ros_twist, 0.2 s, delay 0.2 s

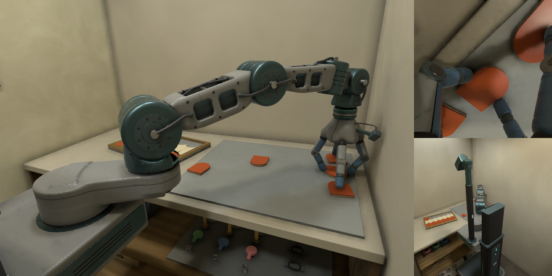R 560 -501 25, 0 0 -100, -3 100 0, 51, tips 0 -33 157, 112 0 148, 0 37 157, -112 0 148. Base. Camera -219 -453 379, 84 43 -33, 43 -90 -5

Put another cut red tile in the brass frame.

twist: {linear: {x: 0.003, y: 0.034, z: 0.079}, angular: {x: -0.01, y: 0.04, z: -0.05}}
gripper: {position: 0.036}
thumb: {thumb_x: 0.000, thumb_y: 0.000, thumb_z: 0.000}
index: {index_x: -0.004, index_y: 0.000, index_z: -0.001}
middle: {middle_x: 0.000, middle_y: 0.000, middle_z: 0.000}
ring: {ring_x: 0.000, ring_y: 0.000, ring_z: 0.000}
cmd_vel: {linear: {x: 0.000, y: 0.000}, angular: {z: 0.00}}
